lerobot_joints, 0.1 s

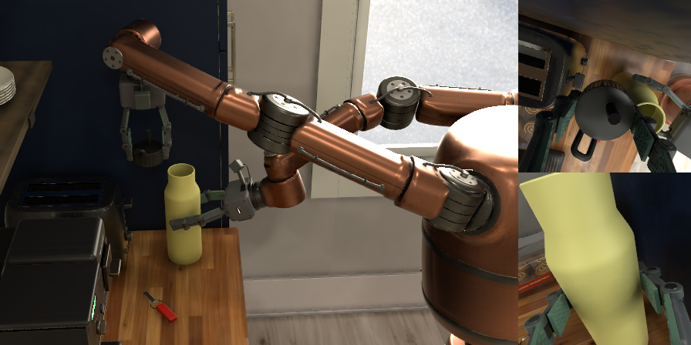R joints 110 -11 -90 50 -146 41 -92, 635 453 129, 75 56 -34, 60 -80 0, 80. L joints 106 55 -91 12 -78 108 118, 695 496 296, 0 -1 -100, -66 -75 0, 68. Torso joints 392. Camera -467 1400 1122, 57 -63 -52, -74 -68 1
{"right_j1.pos": 110.1, "right_j2.pos": -11.2, "right_j3.pos": -90.0, "right_j4.pos": 49.9, "right_j5.pos": -146.2, "right_j6.pos": 41.3, "right_j7.pos": -91.9, "right_grip.pos": 58, "left_j1.pos": 105.9, "left_j2.pos": 55.3, "left_j3.pos": -90.9, "left_j4.pos": 12.4, "left_j5.pos": -77.9, "left_j6.pos": 107.9, "left_j7.pos": 117.8, "left_grip.pos": 49, "t1.pos": 391.9}

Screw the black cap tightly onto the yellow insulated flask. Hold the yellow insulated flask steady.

{"right_j1.pos": 110.0, "right_j2.pos": -11.2, "right_j3.pos": -89.9, "right_j4.pos": 50.0, "right_j5.pos": -146.3, "right_j6.pos": 41.3, "right_j7.pos": -91.5, "right_grip.pos": 47, "left_j1.pos": 106.2, "left_j2.pos": 52.9, "left_j3.pos": -91.4, "left_j4.pos": 8.2, "left_j5.pos": -78.2, "left_j6.pos": 108.3, "left_j7.pos": 116.7, "left_grip.pos": 36, "t1.pos": 391.8}
